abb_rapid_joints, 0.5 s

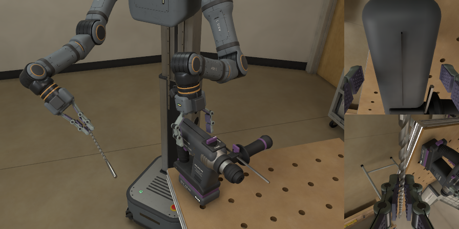R joints 49 -11 41 38 -92 -40, 600 57 188, -14 71 -69, -72 41 56, 7. L joints 13 29 107 17 -112 68, 482 385 201, 11 24 -97, -91 42 0, 100. Torso joints 924. Camera 1157 708 802, -71 -42 -57, -51 86 0
T_ROB_R: MoveAbsJ [48.7,-11.4,41.2,38.5,-91.9,-40.2], vmax, fine, tool0;
T_ROB_R: g_MoveTo 6.6;
T_ROB_L: MoveAbsJ [12.5,29.4,106.9,16.8,-111.9,67.9], vmax, fine, tool0;
T_ROB_L: g_MoveTo 100.0;
Set_torso [923.8];

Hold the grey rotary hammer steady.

T_ROB_R: MoveAbsJ [48.6,-11.4,41.3,38.6,-92.0,-40.3], vmax, fine, tool0;
T_ROB_R: g_MoveTo 0.0;
T_ROB_L: MoveAbsJ [12.9,31.1,104.8,20.9,-110.9,68.5], vmax, fine, tool0;
